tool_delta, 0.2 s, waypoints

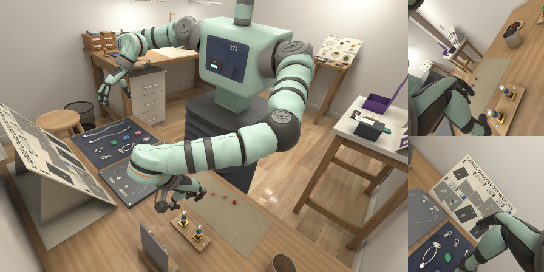R -283 364 702, 0 100 0, -69 0 -72, 81, tips 13 -10 103, 18 89 104, 3 90 105. L 5 486 359, -1 100 -1, -87 -1 -49, 27, tips 13 -11 92, 13 -66 91, 6 -36 59. Base. Camera 582, 6 57 82, 99 -10 0

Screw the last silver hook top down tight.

R500500500500500500500t500500500 L505493490501500459502t499501500i500498500m500500503 B500500500
